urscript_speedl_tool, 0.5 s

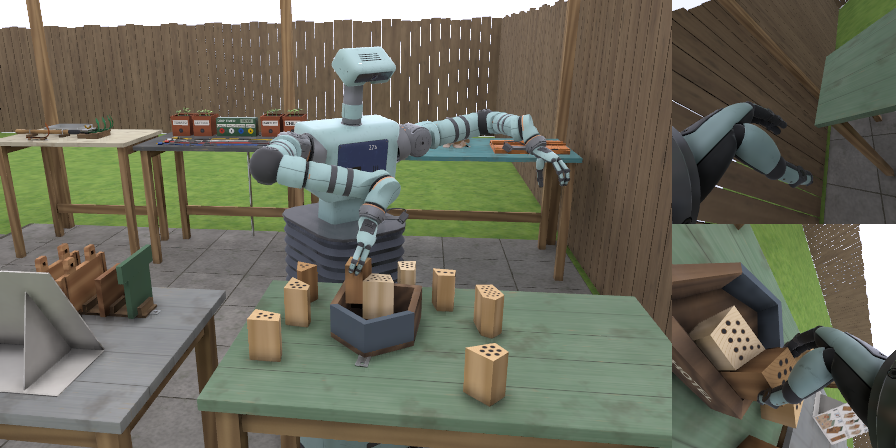R 44 527 1327, -32 94 8, -20 2 -98, 53, tips 13 4 105, 18 69 105, 3 71 105. L 635 419 1694, 14 97 -22, -49 26 83, 68, tips 13 1 105, 18 -79 106, 3 -79 105. Base. Camera 1491, 0 30 95, 100 2 0

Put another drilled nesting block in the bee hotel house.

speedl(in_tool([0.024, 0.001, 0.069, 0.00, 0.00, 0.00]), a=5) # right
rq_move(133) # right
set_thumb([0.000, 0.000, 0.000]) # right
set_index([0.000, 0.000, 0.000]) # right
set_middle([0.000, 0.000, 0.000]) # right
speedl(in_tool([0.000, 0.000, 0.000, 0.00, 0.00, 0.00]), a=5) # left
rq_move(41) # left
set_thumb([0.000, 0.000, 0.000]) # left
set_index([0.000, 0.000, 0.000]) # left
set_middle([0.000, 0.000, 0.000]) # left
set_base([0.000, 0.000, 0.000])
